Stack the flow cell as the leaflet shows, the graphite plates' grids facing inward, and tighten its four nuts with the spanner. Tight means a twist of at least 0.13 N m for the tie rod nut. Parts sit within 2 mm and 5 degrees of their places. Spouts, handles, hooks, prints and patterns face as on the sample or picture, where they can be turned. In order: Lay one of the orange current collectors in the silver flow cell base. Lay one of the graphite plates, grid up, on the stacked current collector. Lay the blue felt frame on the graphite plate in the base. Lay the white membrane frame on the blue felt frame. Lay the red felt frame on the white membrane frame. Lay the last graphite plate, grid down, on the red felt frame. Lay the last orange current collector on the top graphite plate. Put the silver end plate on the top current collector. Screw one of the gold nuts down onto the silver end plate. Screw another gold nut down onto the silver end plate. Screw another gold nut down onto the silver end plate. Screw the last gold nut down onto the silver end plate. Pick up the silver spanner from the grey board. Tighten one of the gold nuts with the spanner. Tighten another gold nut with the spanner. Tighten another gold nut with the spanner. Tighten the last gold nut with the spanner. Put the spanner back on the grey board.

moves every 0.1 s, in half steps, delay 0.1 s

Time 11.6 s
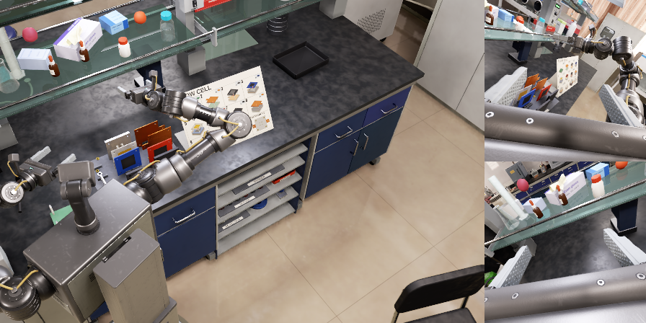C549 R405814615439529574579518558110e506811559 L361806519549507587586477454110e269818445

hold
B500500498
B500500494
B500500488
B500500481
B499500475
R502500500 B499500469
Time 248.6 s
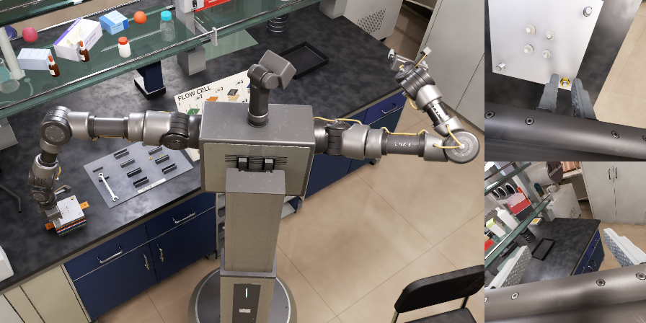C549 R660768609525529592594518469110e675765496 L333910517500600500563500423020e362784528

L500500500500382500500
L500500500500382500500e500500488
L500500500500380500500
L500500500500380500500
L500498500500382500500
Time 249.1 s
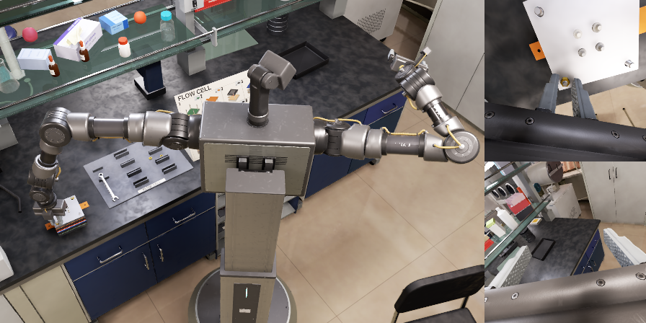C549 R660768609525529592594518469110e675766496 L333910517500600500599500510020e363784526

L500498500500382500500
L500500500500382500500
L500500500500382500500
L500500500500382500500
L500500500500380500500e501496485
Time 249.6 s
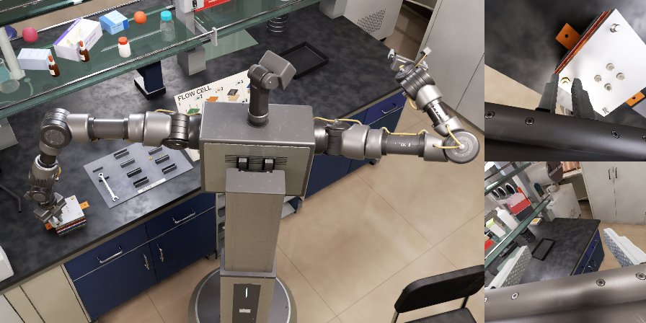C549 R660768609525529592594518469110e675766496 L333910517500600500546500589020e363784524

L500500500500380500500
L500500500500382500500
L500500498498382500500
L500500500498382500500
L500500500500386500497
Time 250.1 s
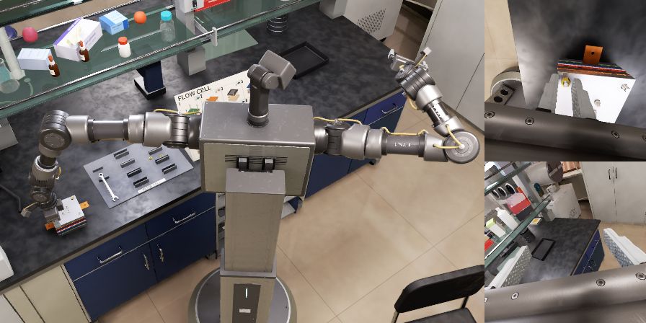C549 R660768609525529593594518469110e675766496 L333910517500600500450500587020e363783521

L500500502500402500500e500500502
Re497494495 L500500500500426500496
L500500500500458500500
L500500500500480500497
hold
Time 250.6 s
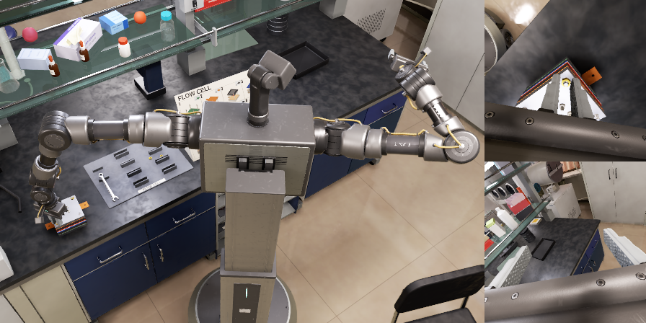C549 R661768609525529592593518469110e674765495 L333910517500600500405500532016e363783521

L500498500500506500497
L500498500500546500500
L502500500500586500500
L502500500500612500500
L502500500500616500500
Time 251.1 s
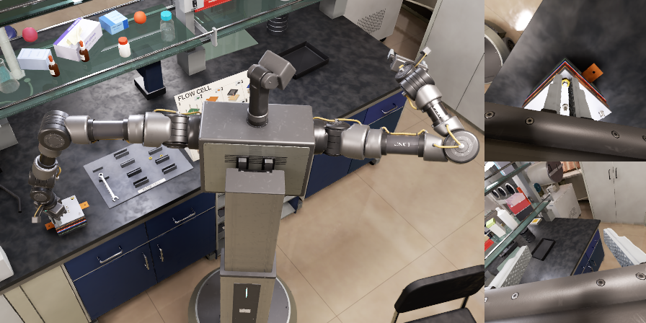C549 R660768609525529592594518469110e674765495 L332910517500600500416500554012e363783522

L502500500500616500500
L502500500500618500500
L502500500500620500500
L502500500500618500500
L502500500500616500500
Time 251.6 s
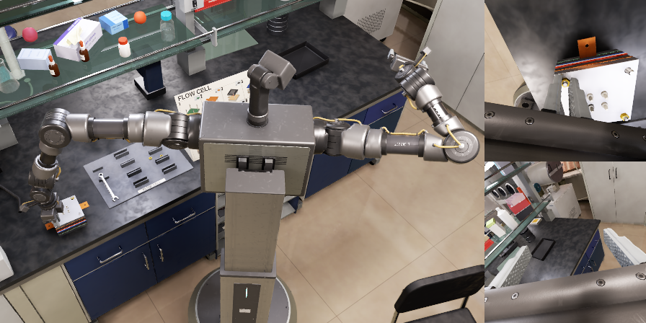C549 R660768609525529592594518469110e674765495 L332910517500600500499500600012e363784525

L502500500500616500500
L502500500500618500500
L502500500500618500500
L502500500500618500500
L502500500500618500500
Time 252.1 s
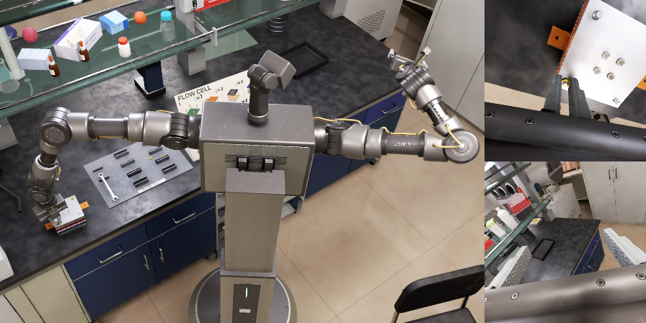C549 R660768609525529592594518469110e674765495 L332910517500600500582500557012e363784527

L502500500500618500500
L502500500500618500500
L502500500500620500496
L502500500500612500509
L502500500500574500500
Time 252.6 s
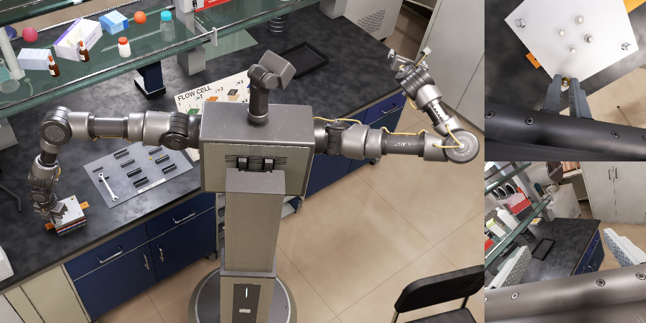C549 R660768609525529592594518469110e674765495 L332910517500600500593501463013e362784528

L502500500498534500500
hold
hold
hold
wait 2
L502480500500490498510
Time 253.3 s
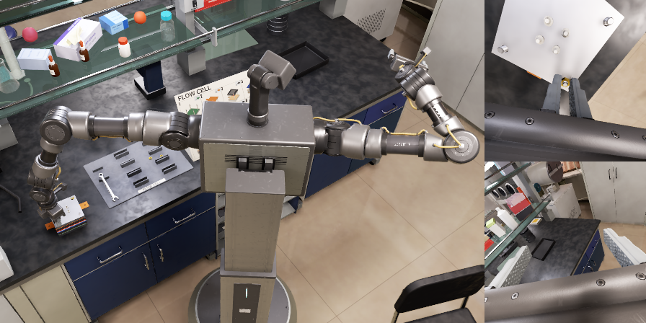C549 R660768609525529592594518469110e674765495 L332910517499600500576500435013e362784529

L505460505500478498508e504456487
L524454530500472500500e505440487
L549464560502470502500
L568484582500472500500
L570496594500472500500
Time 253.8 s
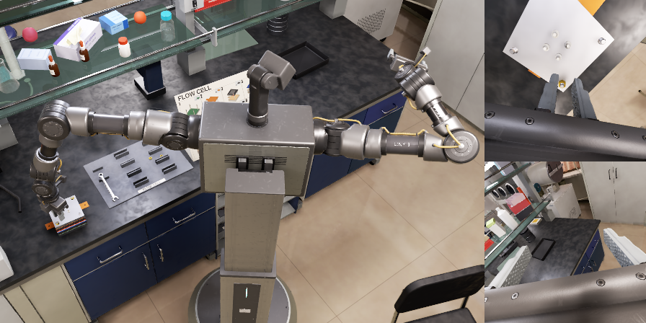C549 R660768609525529592594518469110e674765495 L337903522500600500585500448021e363775527

L571506598500472498500
L573510598500470498500
L574512595500472498500
L577512597500472500500
L577510597500472500500
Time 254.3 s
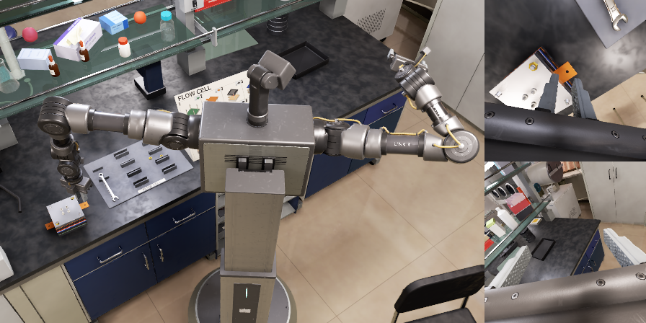C549 R660768609525529592594518469110e674765495 L354904545500600500595500470021e363774528

L577510599500472500500
L573512598500472500500
L572512596500472500500
L572512596500472500500
L574512595500472500500
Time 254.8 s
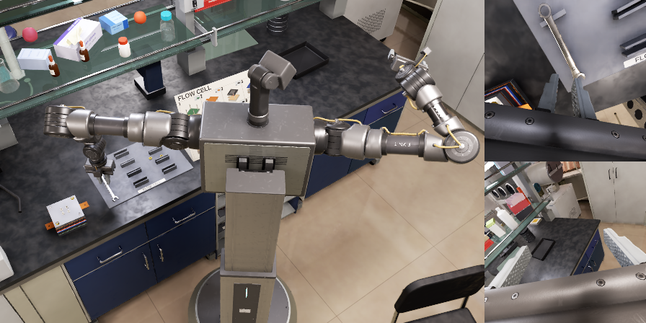C549 R660768609525529592594518469110e674765495 L372907568500600500600500493021e363787533

L574512595500472500500
L577512597500472500500
L575512597500472500500
L575512597500472500500e534578579
L575512597500470500500
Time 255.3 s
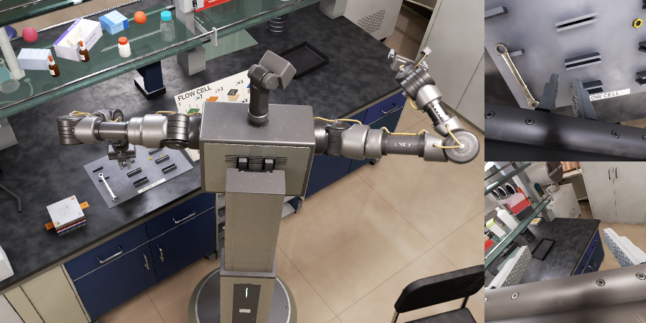C549 R660768609525529592594518469110e674765495 L390910592500600500599500517021e366807546

L572512596500472500500
L569516588500472500500
L563518581500474500500e549540582
L541528553500478502500e539526560
L520532529500484502500
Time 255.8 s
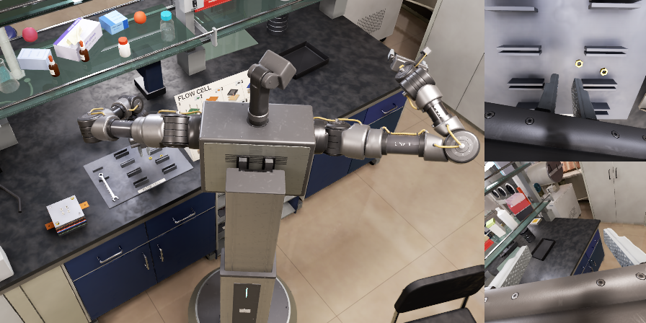C549 R660768609525529592594518469110e674765495 L407913614500600500592500540021e377822566

L505526505500490500500
hold
hold
hold
hold
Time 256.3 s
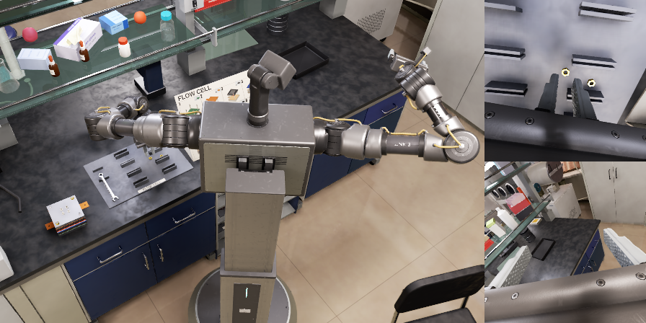C549 R660768609525529593594518469110e674765495 L410918617500600500588500547021e381825571

L500512502500498500500
L498526502
L498532502500498500500
L498528502500498500500
L498524502
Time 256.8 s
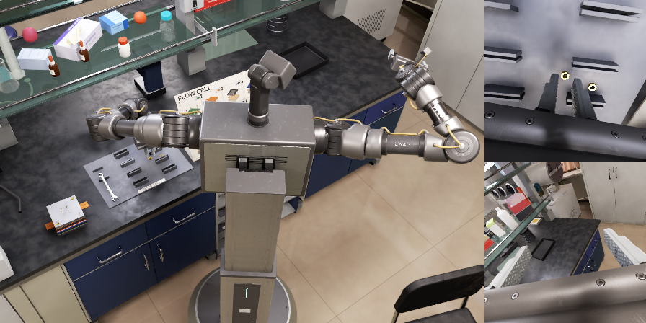C549 R660768609525529592594518469110e674765495 L410922618500600500588500548021e382827571

L500522500
hold
L500504500
hold
L498500500500500500497
L500500500500500500496
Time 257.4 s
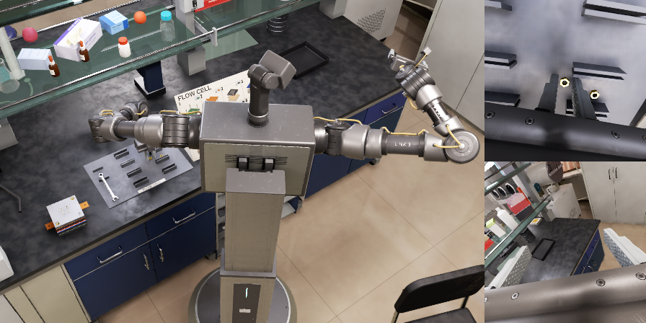C549 R660768609525529592594518469110e674765495 L410926618500600500587500548021e383829571

L500500500
L500500500500500500497
hold
L500500500500500500497
hold
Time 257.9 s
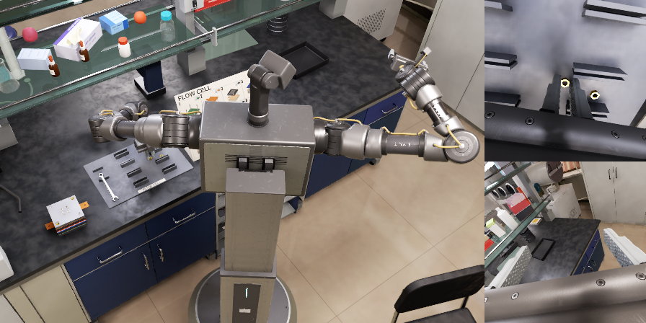C549 R660768609525529592594518469110e674765495 L410926618500600500587500548014e383829571

L500500500500500500497
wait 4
L500480500
L499462496
L488444482
L475444458500498500500
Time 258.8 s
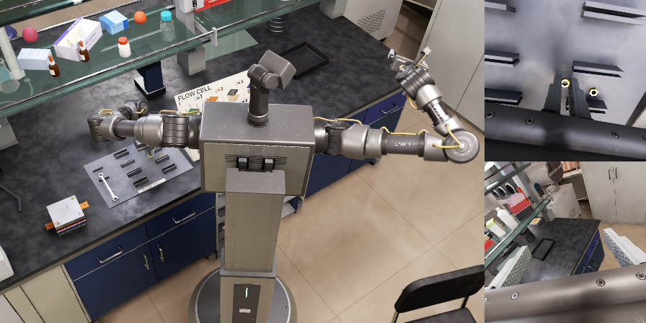C549 R660768609525529592594518469110e674765495 L410922618500600500587500549011e382827571

L456454433500484500500
L444470413500468500500
L435482403500458500500
L435484403500456500500
L438482404500456498500
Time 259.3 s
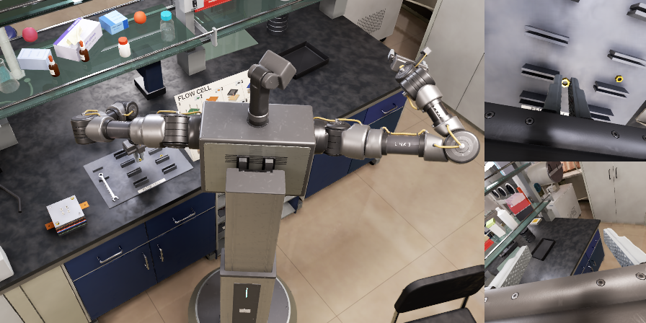C549 R660768609525529593594518469110e674765495 L399913602499600500578500563011e371816556

L437482402500456498500
L437482402500456500500
L437482402498456500500
L437482402500456498500
L435482403500456498500
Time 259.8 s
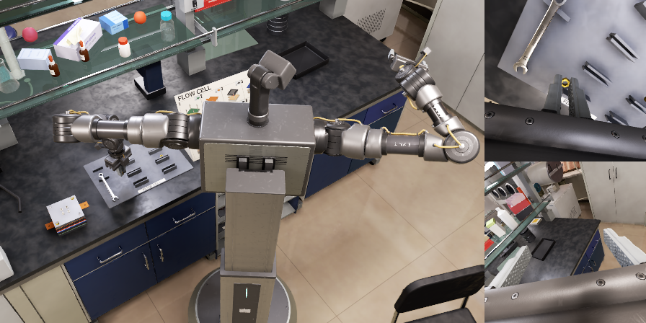C549 R660768609525529593594518469110e674765495 L384909579499600500550500587011e363797539

L435482403500456500500
L438482404500458500500
L437482402500458500500e504434471
L437482402500458500500e506446470
L435482403500456500500
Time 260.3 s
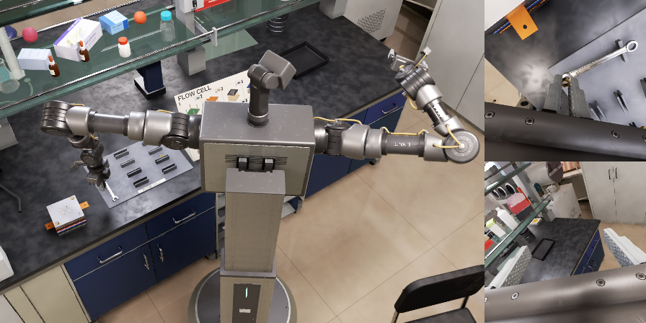C549 R660768609525529592594518469110e674765495 L369904555500600500515500599011e363778530

L437482402500456500500
L441484410500456500500
L446490417500458500500
L462504442500466500500
L479518467498468500500
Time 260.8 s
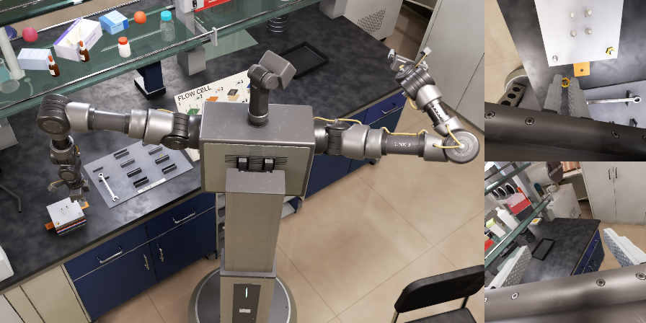C549 R660768609525529592594518469110e674765495 L354901533500600500478500598011e364769525

L492520489498440500500
L498510498500406500500
L500500502500384500500
L502498500500380500500
L502500500500378500500
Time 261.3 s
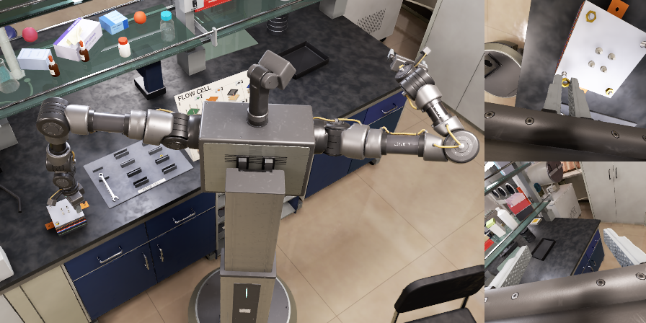C549 R660768610525529592594518469110e674765495 L351903529500600500427500569011e364772524

L500500500500378500500
L500500500500378500500e501502484
L498500500500378500500
L500500500500378500500
L500500498500378498500
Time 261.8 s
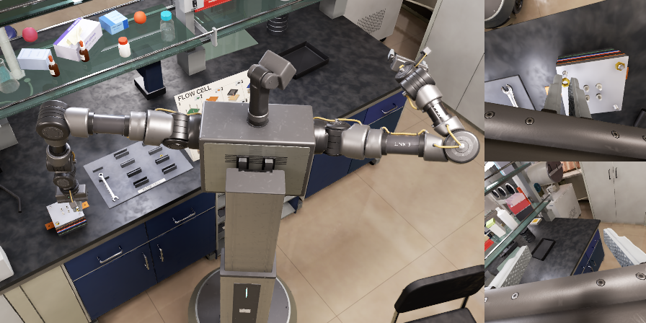C549 R660768609525529592594518469110e674765495 L352903529500600500403500474011e364772521

L500500500500378500500
L500500500500386500500
L502500502500424500500
L500500500500466500500
L500500500
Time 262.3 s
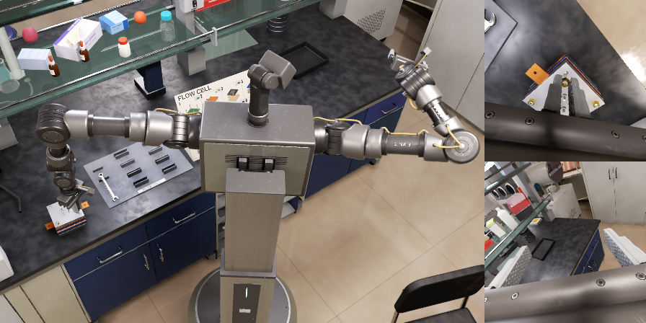C549 R660768609525529592594518469110e674765495 L352903528500600500462500407011e364772518

hold
hold
L500504500500492500500
L502508500500484500500
L502512500500474500500
